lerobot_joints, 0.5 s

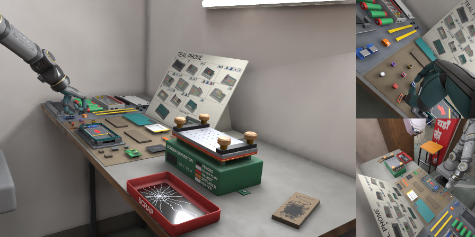R joints -71 -4 -37 127 -42 32 65, 411 173 43, -2 0 -100, 100 0 -2, 6, tips 15 26 90, 15 53 92, 5 36 62. Torso joints 398. Base. Camera 98 -946 353, 53 80 -26, 84 -54 4
{"j1.pos": -70.8, "j2.pos": -3.8, "j3.pos": -37.3, "j4.pos": 127.2, "j5.pos": -42.4, "j6.pos": 31.8, "j7.pos": 64.6, "grip.pos": 8, "thumb_x.pos": 14.7, "thumb_y.pos": 25.9, "thumb_z.pos": 90.2, "index_x.pos": 14.7, "index_y.pos": 53.3, "index_z.pos": 91.6, "middle_x.pos": 5.3, "middle_y.pos": 36.4, "middle_z.pos": 62.0, "t1.pos": 397.5, "forward.pos": 0.0, "left.pos": 0.0, "turn_left.pos": 0.0}

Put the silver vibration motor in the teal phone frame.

{"j1.pos": -73.5, "j2.pos": 6.4, "j3.pos": -32.4, "j4.pos": 122.7, "j5.pos": -43.2, "j6.pos": 30.2, "j7.pos": 75.8, "grip.pos": 8, "thumb_x.pos": 14.7, "thumb_y.pos": 25.2, "thumb_z.pos": 90.4, "index_x.pos": 15.2, "index_y.pos": 53.0, "index_z.pos": 91.8, "middle_x.pos": 5.3, "middle_y.pos": 36.2, "middle_z.pos": 62.3, "t1.pos": 397.5, "forward.pos": 0.0, "left.pos": -0.2, "turn_left.pos": 0.0}
